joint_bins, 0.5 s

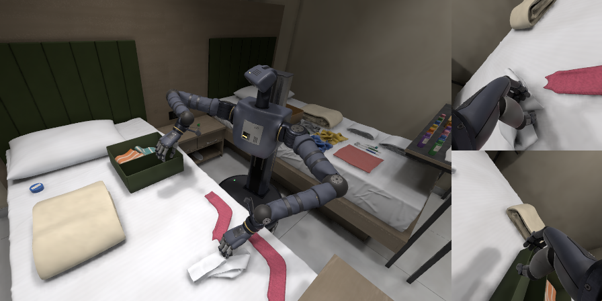R joints 107 65 -100 130 53 -76 65, 511 -252 784, 18 -15 -97, 98 6 17, 40, tips 15 19 124, 21 74 126, 4 74 125, -12 75 122, -28 77 109. L joints 81 54 -98 92 79 -37 7, 603 234 607, 2 -2 -100, -83 56 -3, 37, tips 15 -21 124, 21 -73 125, 4 -73 125, -12 -74 122, -27 -76 109. Torso joints 414. Base. Camera 1055 478 1437, -68 -47 -56, -60 79 7

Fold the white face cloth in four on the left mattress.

128 128 128 128 128 128 128 108 128 128 128 128 128 128 128 128 128 128 128 128 128 128 128 122 128 128 126 124 135 128 99 128 128 128 128 128 128 128 128 128 128 128 128 128 128 128 128 128 128 128
